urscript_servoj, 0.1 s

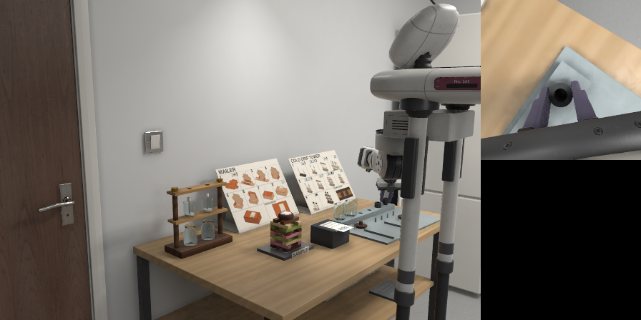R joints 44 84 101 42 103 61 134, 601 -685 842, 28 -29 -92, -72 -70 0, 31. Torso joints 682. Base. Camera -399 1370 1419, 69 -70 -17, -71 -70 -1
servoj([0.7605, 1.4663, 1.7611, 0.7262, 1.7934, 1.0564, 2.3446])
rq_move(183)
set_torso([0.682])
set_base([0.000, 0.000, 0.0000])

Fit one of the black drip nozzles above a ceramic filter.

servoj([0.7392, 1.4964, 1.7547, 0.7666, 1.7860, 1.0833, 2.3352])
rq_move(255)
